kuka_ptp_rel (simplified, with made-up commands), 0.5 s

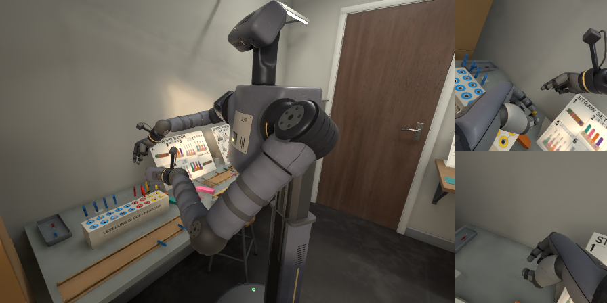R joints -36 73 25 121 33 -63 102, 459 -481 224, 37 21 -90, 50 -87 0, 5, tips 15 32 125, 15 61 125, 7 43 74, -10 40 66, -21 39 59. L joints 38 -6 -84 87 -15 -31 133, 367 -347 222, -18 -94 -29, -98 19 -1, 0, tips 15 -37 124, 16 -58 125, 7 -44 72, -10 -40 64, -22 -39 57. Torso joints 802. Base. Camera 383 577 603, -34 -88 -32, -94 35 1

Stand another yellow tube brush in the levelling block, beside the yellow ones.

R: PTP_REL {A1 0.03, A2 0.05, A3 -0.01, A4 -0.02, A5 0.05, A6 -0.01, A7 0.00}
R: GRIP(5.6)
L: PTP_REL {A1 -0.58, A2 0.03, A3 -0.90, A4 -2.07, A5 -3.04, A6 1.82, A7 2.93}
